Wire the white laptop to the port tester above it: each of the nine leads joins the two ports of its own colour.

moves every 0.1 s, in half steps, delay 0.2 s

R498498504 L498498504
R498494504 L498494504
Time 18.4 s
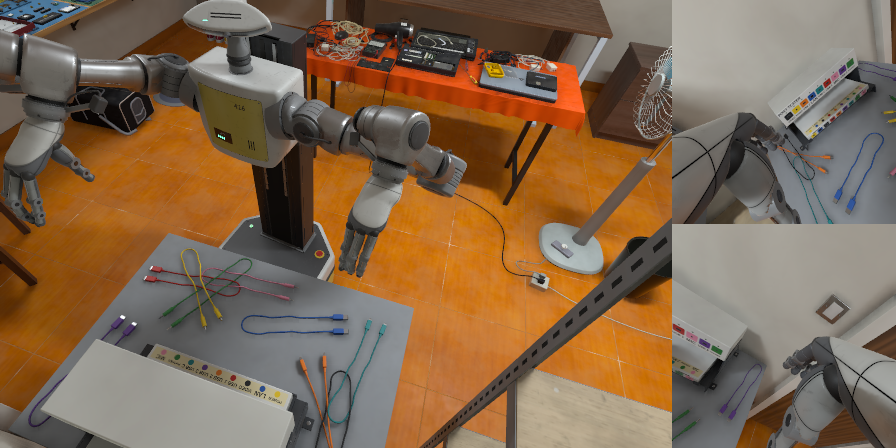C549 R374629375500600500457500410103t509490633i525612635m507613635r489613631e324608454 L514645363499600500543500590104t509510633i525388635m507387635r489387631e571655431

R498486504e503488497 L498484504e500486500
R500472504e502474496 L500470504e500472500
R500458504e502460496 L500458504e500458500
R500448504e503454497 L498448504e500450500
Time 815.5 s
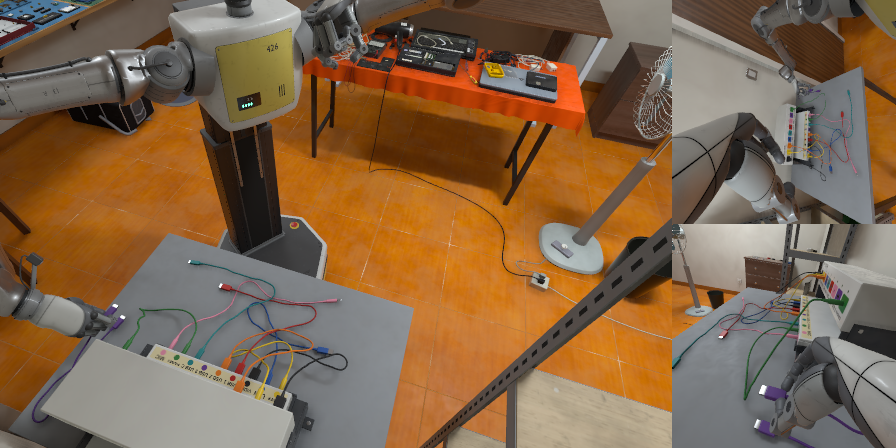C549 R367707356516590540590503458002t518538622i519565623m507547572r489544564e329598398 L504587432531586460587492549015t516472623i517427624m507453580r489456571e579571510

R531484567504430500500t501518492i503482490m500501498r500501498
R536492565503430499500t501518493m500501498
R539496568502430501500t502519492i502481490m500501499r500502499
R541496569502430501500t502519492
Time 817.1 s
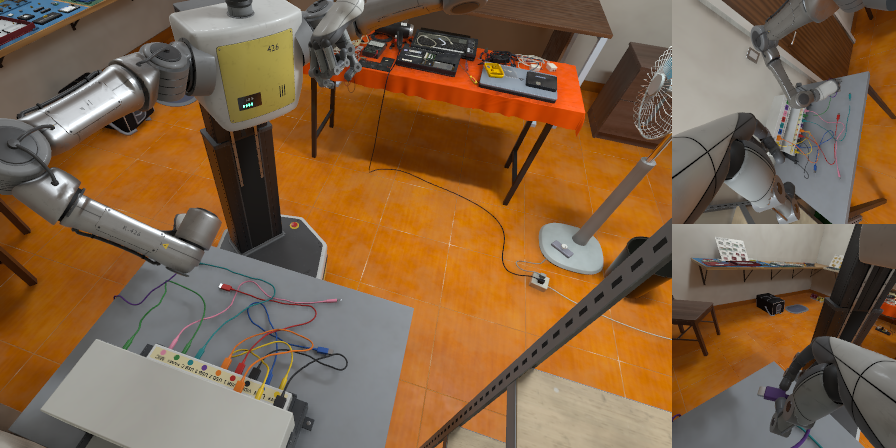C549 R401700400459590485472503596001t518538621i521564623m507548568r489547560e365603372 L502597426528594481576490564015t516472623i517427624m507453580r489456571e576571503

R556498532501412503500 L471620434553432529500
R555500519501412503500 L474624437551432528500
R556502502503412503500 L475626436550432530500
R555502490502414505500e619504513 L475626436550434530500e468574430
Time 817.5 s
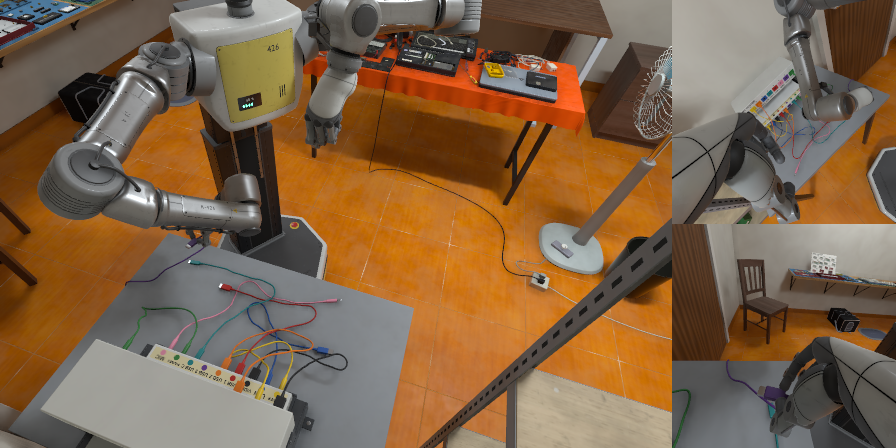C549 R413701406475590463420502560001t518538621i521564623m507548568r489547560e395608366 L495622414506596528543472586015t516472623i517427624m507453580r489456571e569577483

R554502483501414507500e609494517 L476626438552438526500
R553502480499414506500e598494521 L473628439553444524500
R554502478499414506500e586486524 L470628440552454522500
R555502477498414505500 L467628443551460519500
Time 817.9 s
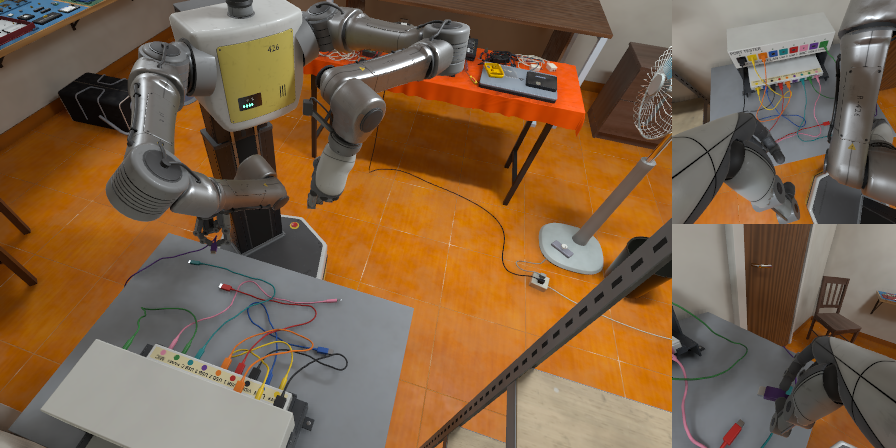C549 R426701403498590456400499501001t518538621i521564623m507548568r489547560e421610368 L488647401470576557512444582015t516472623i517427624m507453580r489456571e562592467

R553504476498414505500 L459630450552462517500
R550504477497418503500 L449628461552462517500
R542502480497430503500 L435626474552462517500
R533500486497448503500 L424620487552462517500
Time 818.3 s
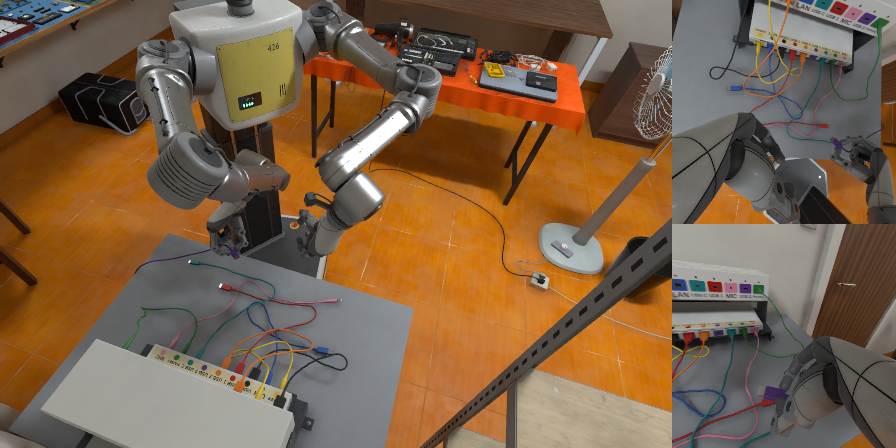C549 R438703398521590461418495443001t518538621i521564623m507548568r489547560e437607373 L480672390443546568502417556015t516472623i517427624m507453580r489456571e548612453

R519498493497472501500 L418606502550464516500
Rt505519492 L419588513543468516500
Rt505517493i501483491 L434562518533476511500
Rt505512496i500489494m500501499 L456538515521484507500
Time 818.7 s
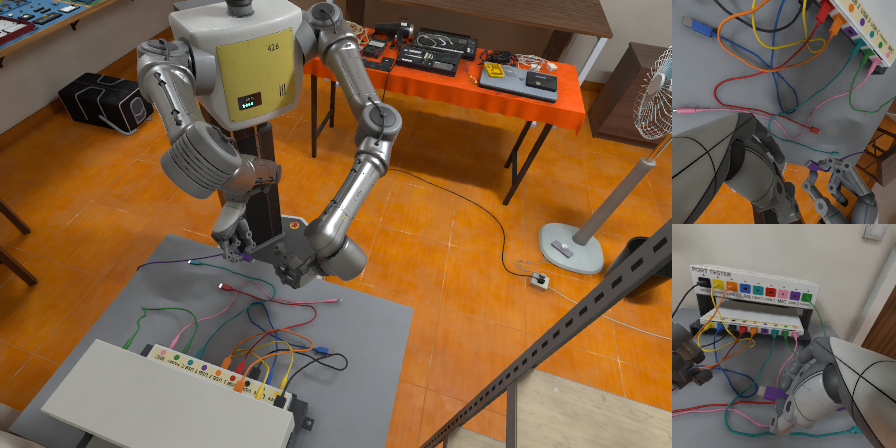C549 R444703395531590468440493420001t518538621i521564623m507548568r489547560e443603376 L464695387422512562503403522015t516472623i517427624m507453580r489456571e528634446

R501498503500500500500t504508498i498492496 L480516511510492502500
Rt505508498
Rt505508498
Rt505509497i501492497 L501496503
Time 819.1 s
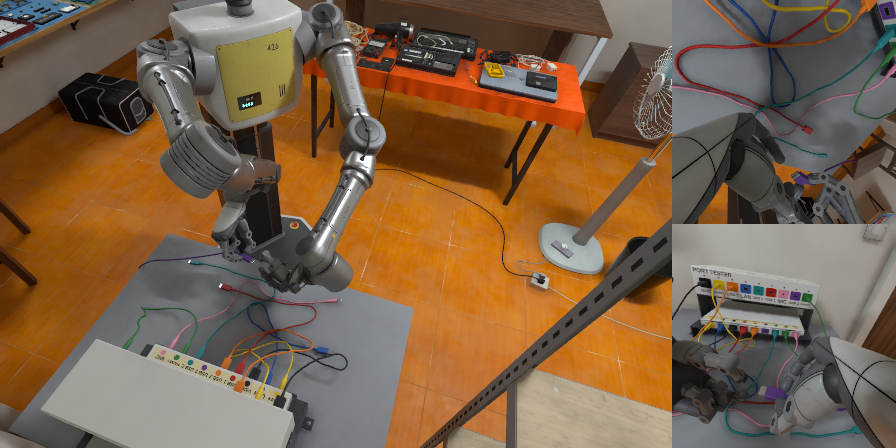C549 R444703395531590468440493420003t518538622i519565623m507549567r489547560e443603376 L455702389416500555506401509015t516472623i517427624m507453580r489456571e519643446

Rt505509497 L501496503500500500500
Rt505509497m500499501
R498498504t505508497
Rt504508497
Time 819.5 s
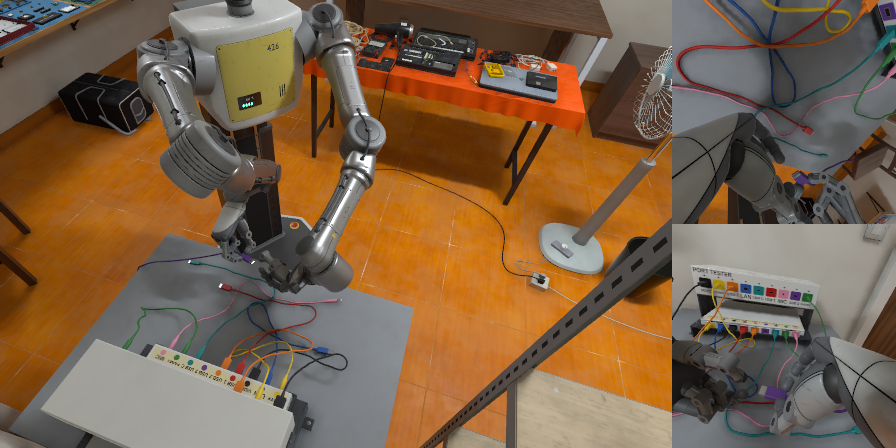C549 R444703395531590468440493420003t518538622i519565623m507549567r489547560e443603376 L455701389416500555506401509015t516472623i517427624m507453580r489456571e519643446

Rt504508497
Rt504508497
Rt504508497
Rt504508497
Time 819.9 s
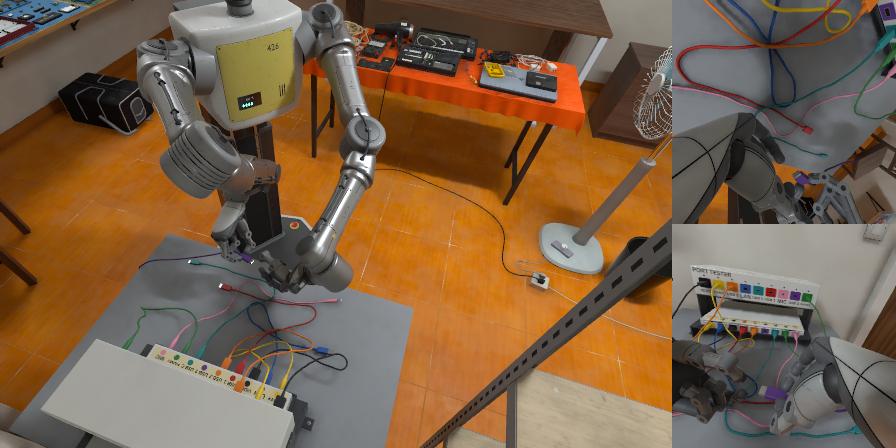C549 R444703395531590468440493420002t518538622i519565623m507548568r489547560e443603376 L455701389416500555506401509015t516472623i517427624m507453580r489456571e519643446

Rt504508497
Rt504508497
Rt504508497
Rt504508497
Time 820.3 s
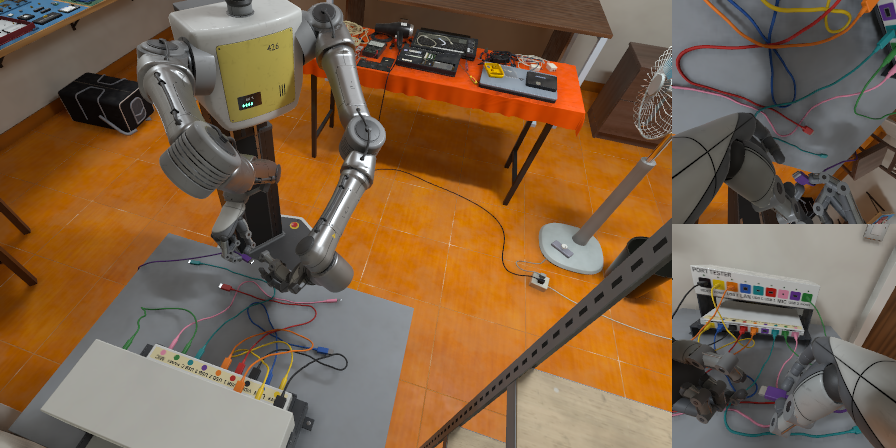C549 R444703395531590468440493420002t518538622i519565623m507548568r489547560e443603376 L455701389416500555506401509015t516472623i517427624m507453580r489456571e519643446

Rt504508498
Rt504508498
Rt504508497
Rt504508497
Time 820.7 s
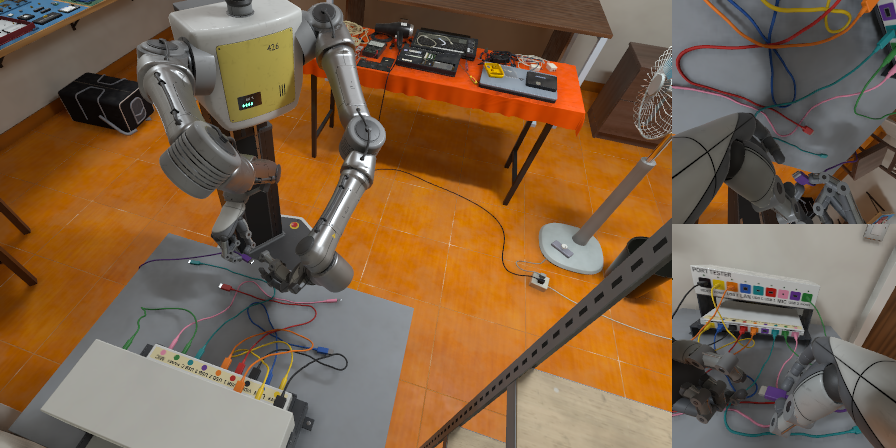C549 R444703395531590468440493420002t518538622i519565623m507548568r489547560e443603376 L455701389416500555506401509015t516472623i517427624m507453580r489456571e519643446

Rt504508497
Rt504508497
Rt504508497
Rt504508497
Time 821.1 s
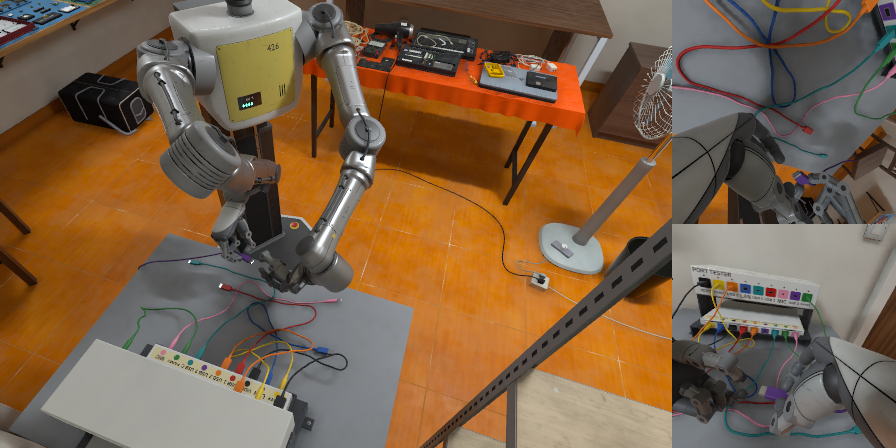C549 R444703395531590468440493420002t518538622i519565623m507548568r489547560e443603376 L455701389416500555506401509015t516472623i517427624m507453580r489456571e519643446

Rt504508498
Rt504508498
Rt504508498
Rt504508497
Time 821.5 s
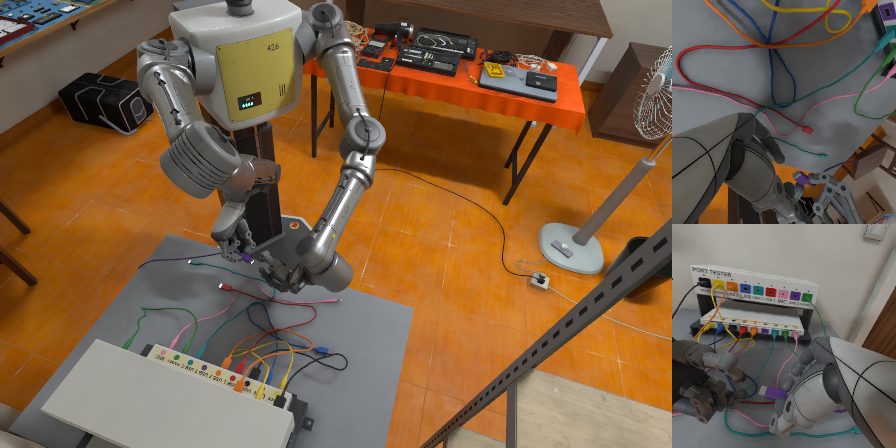C549 R444703395531590468440493420002t518538622i519565623m507548568r489547560e443603376 L455701389416500555506401509015t516472623i517427624m507453580r489456571e519643446

Rt504508497
Rt504508497
Rt504508497
Rt504508497
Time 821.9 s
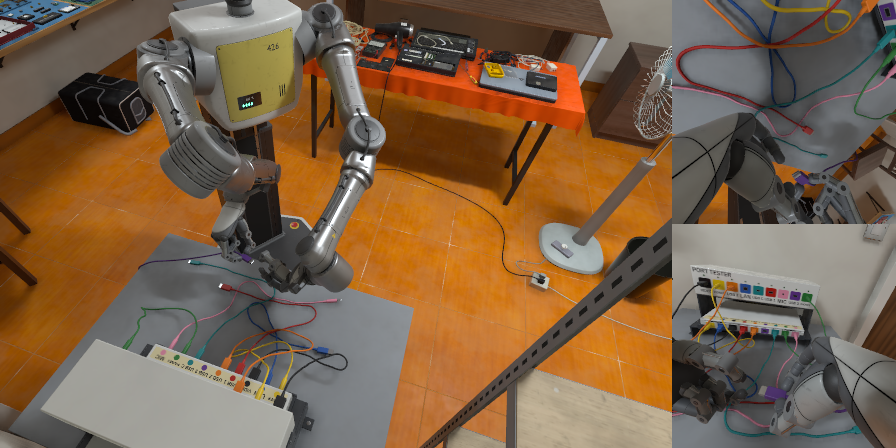C549 R444703395531590468440493420002t518538622i519565623m507548568r489547560e443603376 L455701389416500555506401509015t516472623i517427624m507453580r489456571e519643446

Rt504508498
Rt504508498
Rt504508498
Rt504508497
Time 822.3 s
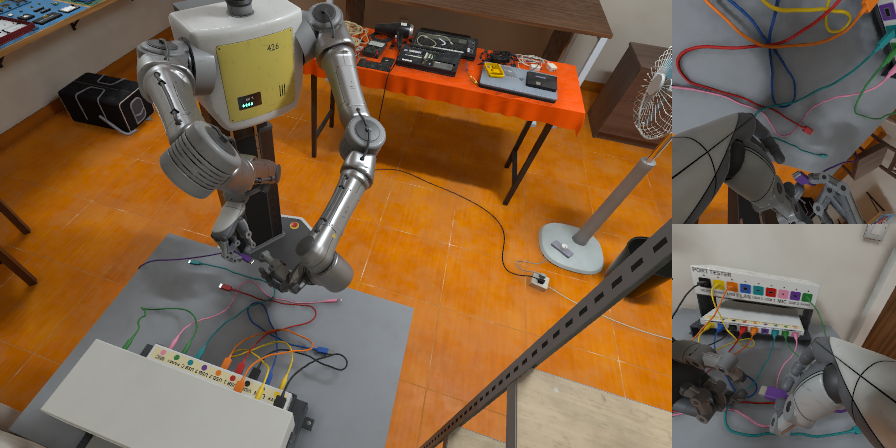C549 R444703395531590468440493420002t518538622i519565623m507548568r489547560e443603376 L455701389416500555506401509015t516472623i517427624m507453580r489456571e519643446

Rt504508497
Rt504508497
Rt504508497
Rt504508497
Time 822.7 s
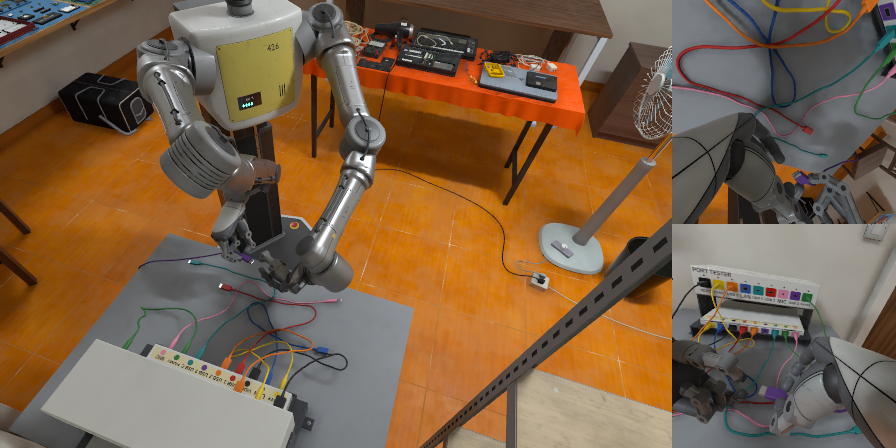C549 R444703395531590468440493420002t518538622i519565623m507548568r489547560e443603376 L455701389416500555506401509015t516472623i517427624m507453580r489456571e519643446

Rt504508498
Rt504508498
Rt504508498
Rt504508497
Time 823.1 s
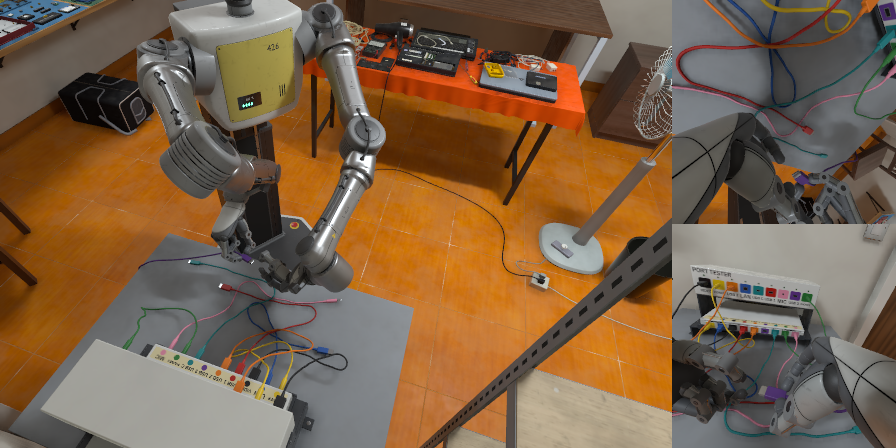C549 R444703395531590468440493420002t518538622i519565623m507548568r489547560e443603376 L455701389416500555506401509015t516472623i517427624m507453580r489456571e519643446

Rt504508497
Rt504508497
Rt504508497
Rt504508497
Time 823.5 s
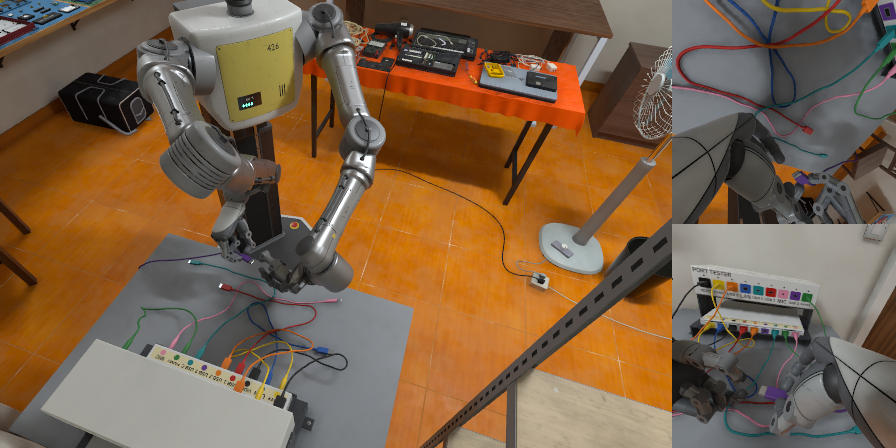C549 R444703395531590468440493420002t518538622i519565623m507548568r489547560e443603376 L455701389416500555506401509015t516472623i517427624m507453580r489456571e519643446

Rt504508498
Rt504508498
Rt504508498
Rt504508497
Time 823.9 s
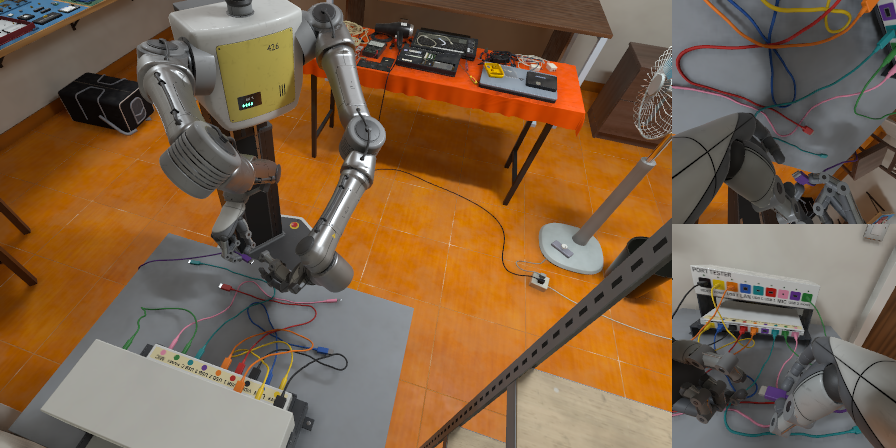C549 R444703395531590468440493420002t518538622i519565623m507548568r489547560e443603376 L455701389416500555506401509015t516472623i517427624m507453580r489456571e519643446

Rt504508497
Rt504508497
Rt504508497
Rt504508497
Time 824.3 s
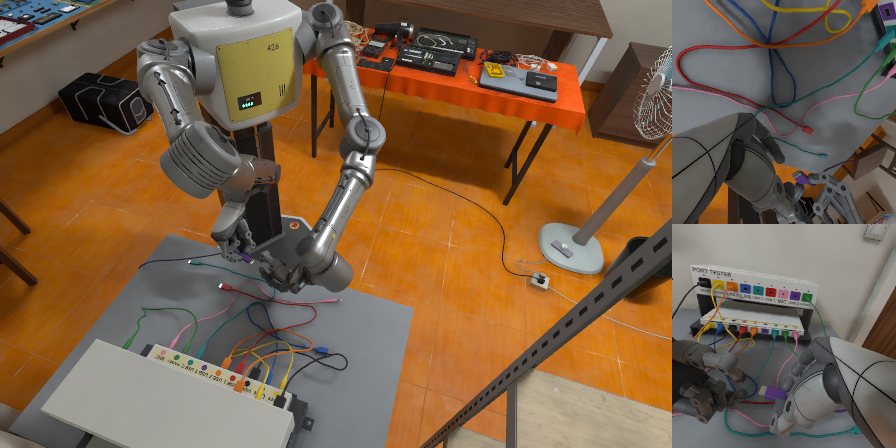C549 R444703395531590468440493420002t518538622i519565623m507548568r489547560e443603376 L455701389416500555506401509015t516472623i517427624m507453580r489456571e519643446

Rt503508498i501491496
Rt503508498
Rt503508497
Rt503508497
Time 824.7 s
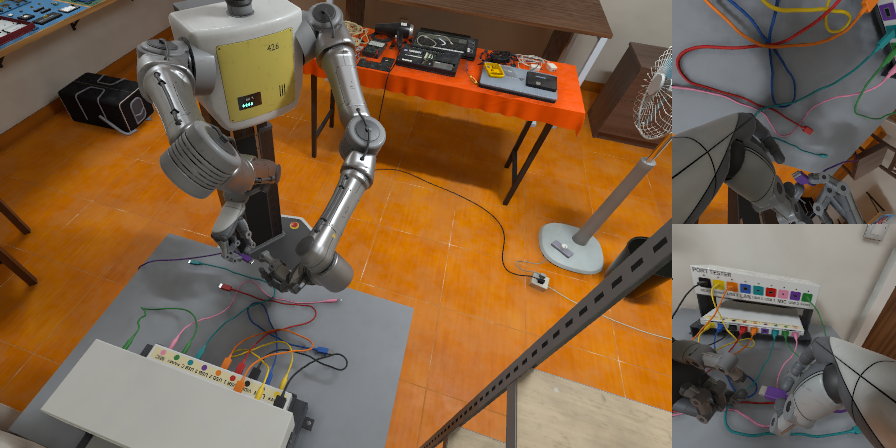C549 R444703395531590468440493420002t518538622i519565623m507548568r489547560e443603376 L455701389416500555506401509015t516472623i517427624m507453580r489456571e519643446

Rt503508497
Rt503508497
Rt503508497
Rt503508497
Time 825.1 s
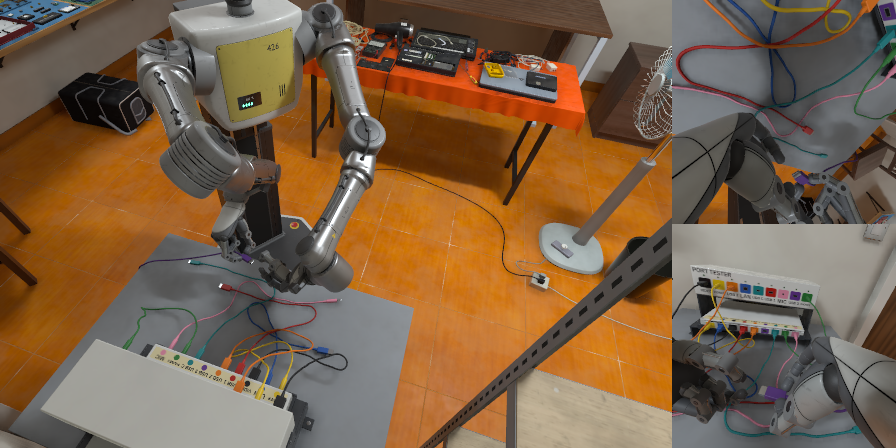C549 R444703395531590468440493420002t518538622i519565623m507548568r489547560e443603376 L455701389416500555506401509015t516472623i517427624m507453580r489456571e519643446

Rt503508497
Rt503508498
Rt503508498
Rt503508497
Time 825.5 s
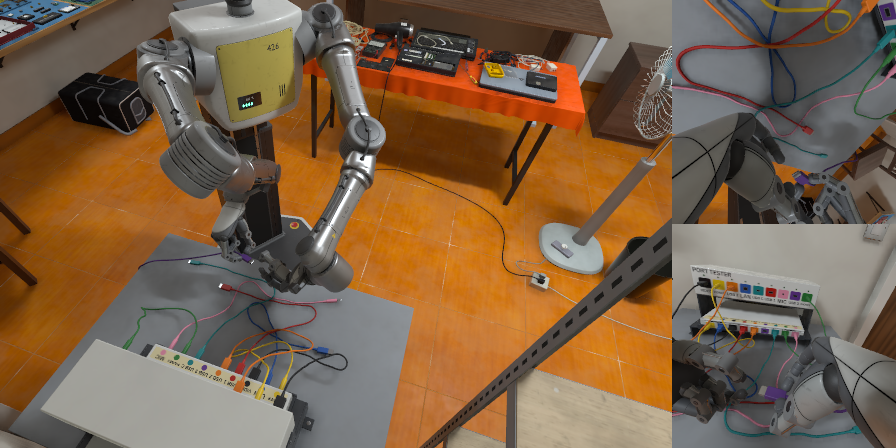C549 R444703395531590468440493420002t518538622i519565623m507548568r489547560e443603376 L455701389416500555506401509015t516472623i517427624m507453580r489456571e519643446

Rt503508497
Rt503508497
Rt503508497
Rt503508497
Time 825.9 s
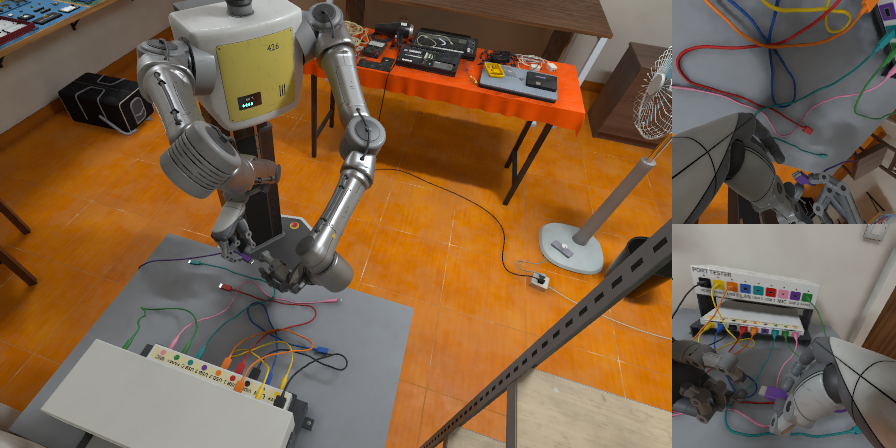C549 R444703395531590468440493420002t518538622i519565623m507548568r489547560e443603376 L455701389416500555506401509015t516472623i517427624m507453580r489456571e519643446

Rt503508497
Rt503508498
Rt503508498
Rt503508497
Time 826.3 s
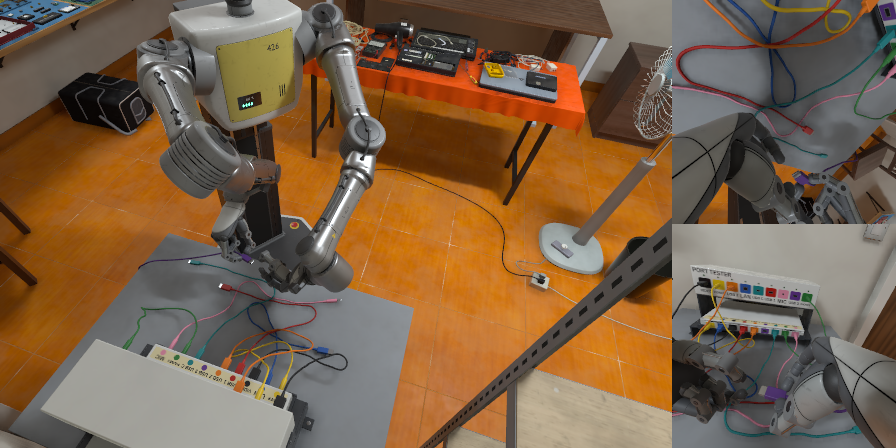C549 R444703395531590468440493420002t518538622i519565623m507548568r489547560e443603376 L455701389416500555506401509015t516472623i517427624m507453580r489456571e519643446

Rt503508497
Rt503508497 L495498506t500497500i500502500
Rt503508497 L478502514507500499500t501494500i501505500
Rt503508497 L463506523514500498500t500498499i500501499e473502492
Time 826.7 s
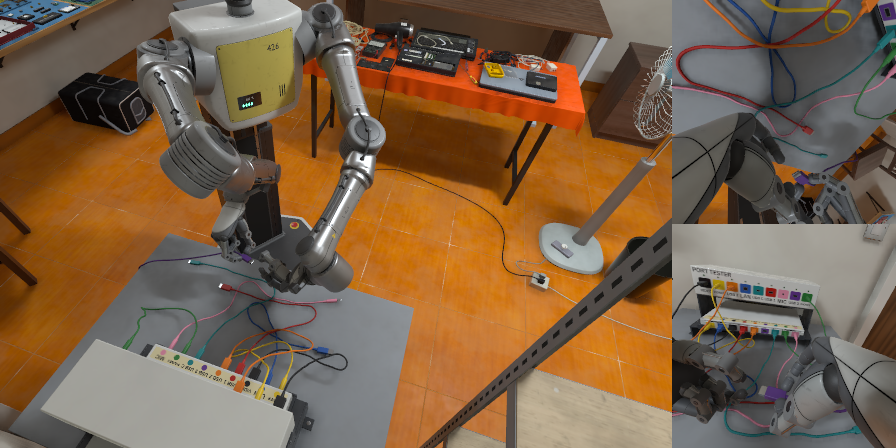C549 R444703395531590468440493420002t518538622i519565623m507548568r489547560e443603376 L455701389416500555506401509015t516471623i517427624m507453580r489456571e519643446

Rt503508497 L462502526t501493498i501507498m500500499r500500499
Rt503508498 L470498522t500498500i500502500m500500501r500501500
Rt503508498 L481496518500500500500t500495499i500504499m499500500r500500499
Rt503508497 L487498514t501489497i502510496m500500497r500500497
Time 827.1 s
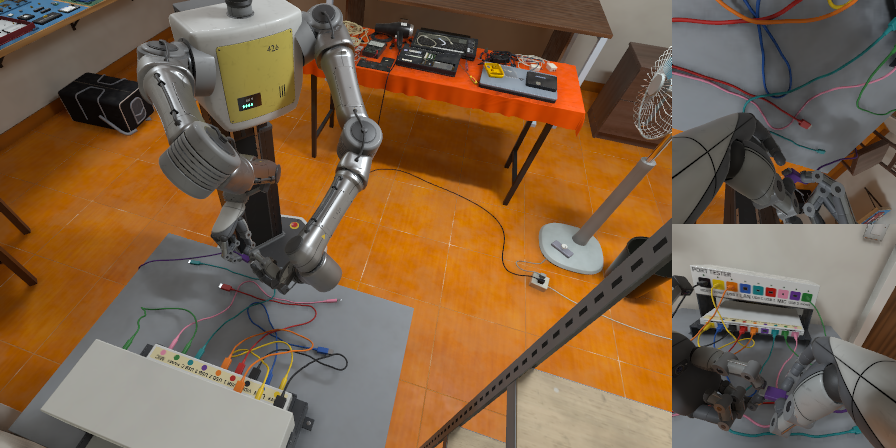C549 R444703395531590468440493420002t518538622i519565623m507548568r489547560e443603376 L449702392416497555505400502006t517465622i518433623m507453579r489456571e517643445

Rt503508497 L494498508t500502501i500500501m500500501r500500501
Lm500500502r500500502
Lt499507502i499495503r500500502
Li499498500
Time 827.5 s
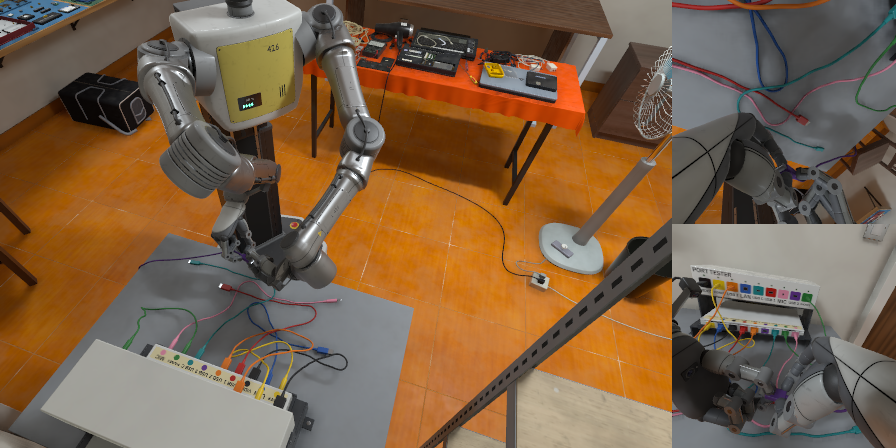C549 R444703395531590468440493420002t518538622i519565623m507548568r489547560e443603376 L446702394416497555505400502001t518462622i519435623m507453579r489457570e519644446

Lt500501500
hold
hold
Lt500499500
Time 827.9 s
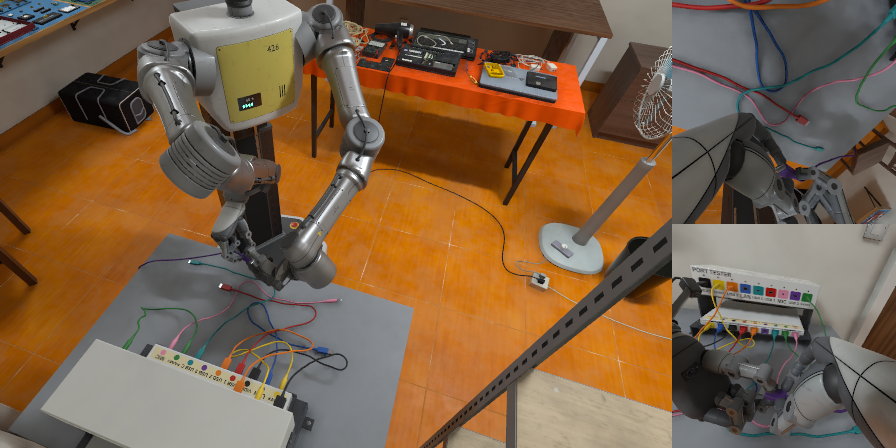C549 R444703395531590468440493420002t518538622i519565623m507548568r489547560e443603376 L446702394416497555505400502008t517467623i518432624m507453581r489457571e519644446

hold
hold
hold
hold
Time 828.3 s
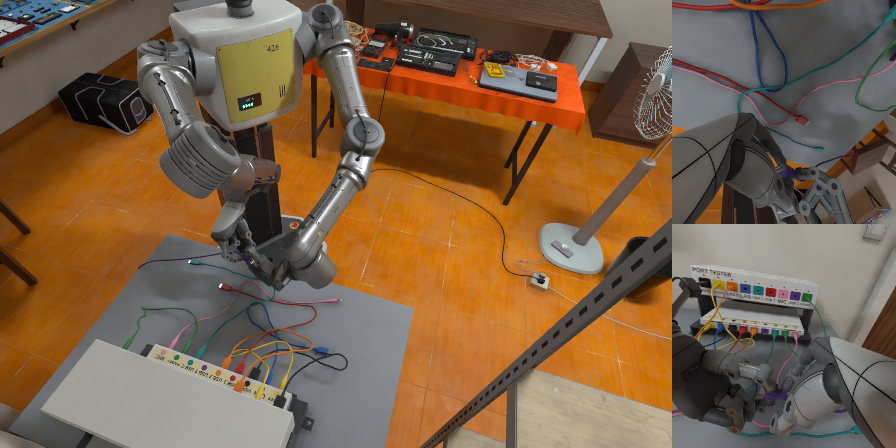C549 R444703395531590468440493420002t518538622i519565623m507548568r489547560e443603376 L446702394416497555505400502007t517466623i518432624m507453581r489457571e519644446

hold
L502496505t501496500i501503500
L503496508t501494500i501505500
hold
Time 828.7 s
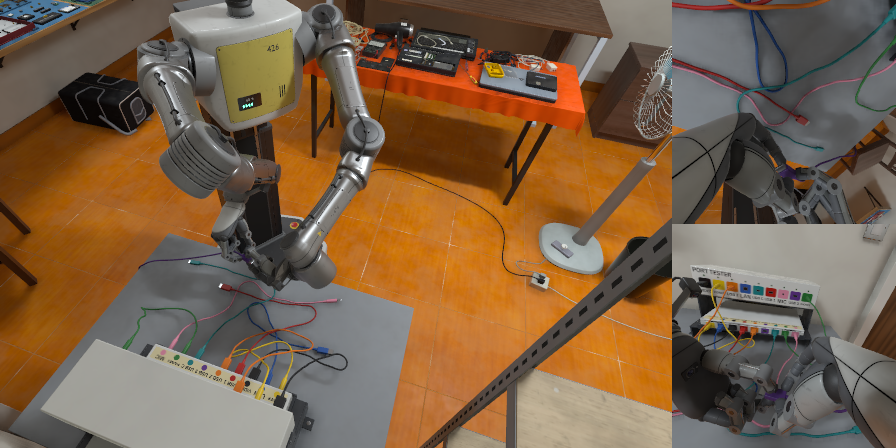C549 R444703395531590468440493420002t518538622i519565623m507548568r489547560e443603376 L446702394416497555505400502007t517466623i518432624m507453581r489457571e519644446

Lt501494500i500505500
Lt501494500i500505500
Lt500498499i500501499
Lt500495498i501505497m500500499r500500499
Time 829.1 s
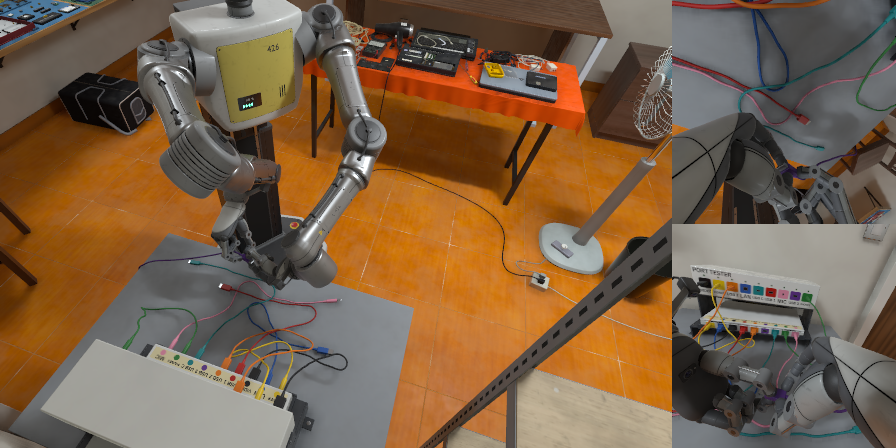C549 R444703395531590468440493420002t518538622i519565623m507548568r489547560e443603376 L447702394416497555505400502000t518459623i519437624m507453580r489457571e520644446

L500498504t501492496i502509495m500500496r500500497
Lt501489495i502511494r500500497
Lt501490496i502510495m500500496r500500497
Rt502506498i501493497 Lt501489496i502510495m500500497r500500497
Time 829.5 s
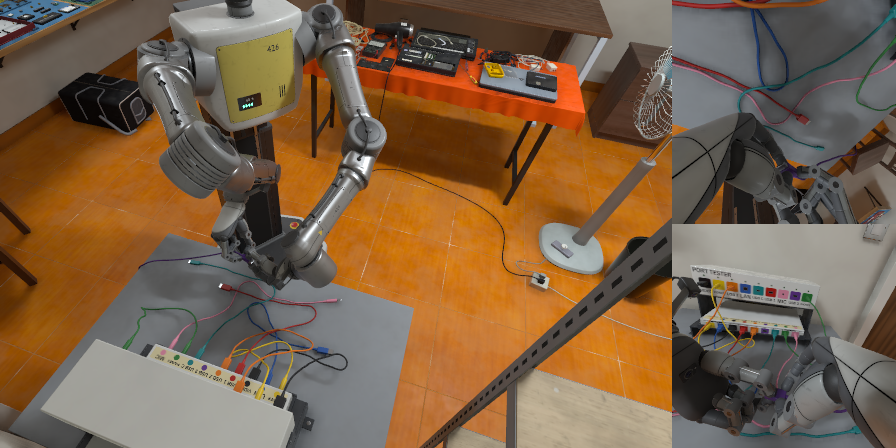C549 R444703395531590468440493420002t518538622i519565623m507548568r489547560e443603376 L447702394416497555505400502000t518458622i519438623m507453578r489457569e520644446

Rt500502499i500498499 Lt501489496m500500497r500500497
Rt500499500i500501500 Lt501490496m500500497r500500497
Lt501490496m500500497r500499497
Rt500499500i500501500
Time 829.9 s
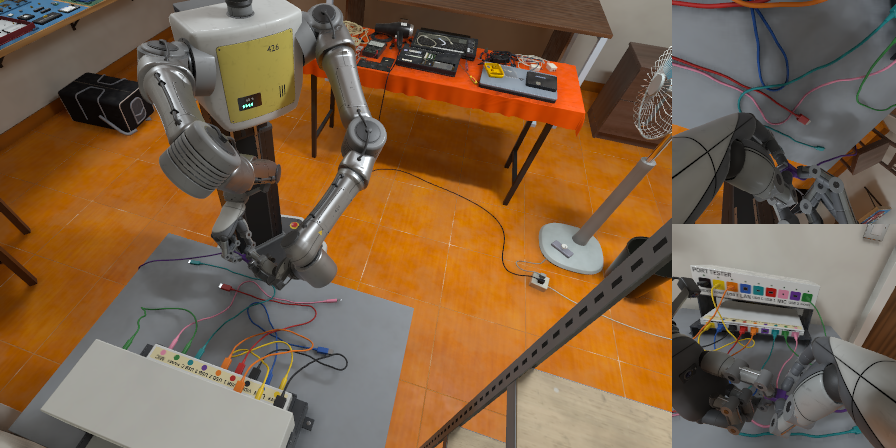C549 R444703395531590468440493420003t517537622i518566623m507548568r489547560e443603376 L447702394416497555505400502000t518458622i520438623m507453574r489456566e520644446

Lt501490496m500500497r500499497
Rt500497500i500503500
Rt499494500i499506500m500499504r500499503
Rm500499507r500497507 Lt501490496m500499498r500499499
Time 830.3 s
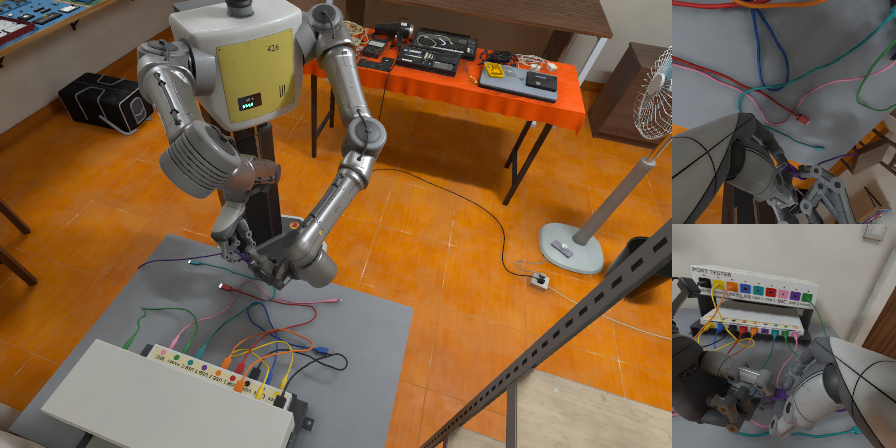C549 R444703395531590468440493420006t517536622i518567623m507548568r489547560e443603376 L447702394416497555505400502000t518458622i520438623m507453570r489455562e520644446

Ri499502500m500498508r500497507
Rm500500506r500498506
Rt500499500m500500505r500499504
R500498504r500500503
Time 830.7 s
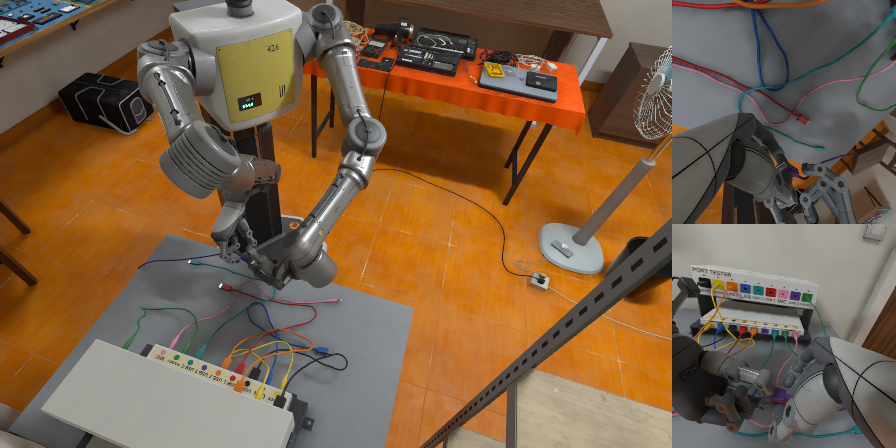C549 R444703395531590468440493420013t516530622i518572623m507546576r489544567e443603376 L447702394416497555505400502000t518458622i520438623m507452568r489454561e520644446

R496492505 L500496504493500501500
R493488506 L500496504486500502500
L500496504488500501500
hold
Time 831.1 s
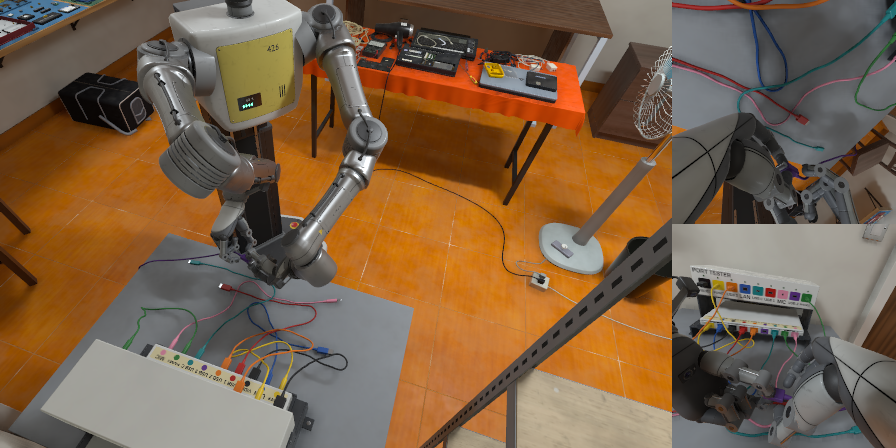C549 R443702395531590468440493420014t516529622i518572623m507547579r489544571e443603376 L447702394416499555505400505000t518458622i520438623m507452568r489454561e521644446

L501498503
R498498504
hold
hold
R501498503t500499501i500501502
